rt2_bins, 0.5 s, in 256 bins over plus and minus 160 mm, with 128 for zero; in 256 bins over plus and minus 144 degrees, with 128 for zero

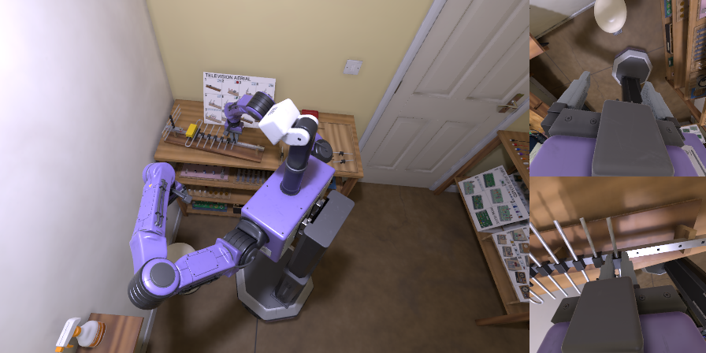R 557 -296 96, 0 0 -100, -91 -41 0, 15. L 380 251 323, 0 0 -100, 0 -100 0, 94. Base. Camera -123 451 1233, 29 -47 -83, -80 -59 6

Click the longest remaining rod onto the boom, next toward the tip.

0 128 128 119 128 128 128 255 128 128 128 128 128 128 0 128 128 128
